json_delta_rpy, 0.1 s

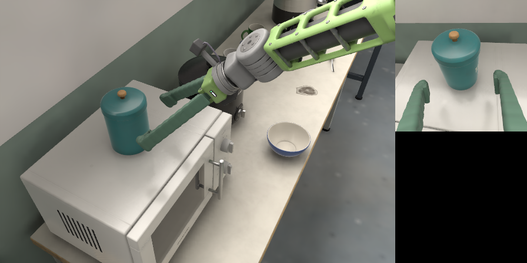R 640 512 362, 37 63 -68, 86 -51 0, 140. Camera -12 581 949, 70 -18 -69, -27 -96 -1

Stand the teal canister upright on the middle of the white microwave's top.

{"arm": {"position": {"x": -5.5, "y": -8.0, "z": 5.5}}}
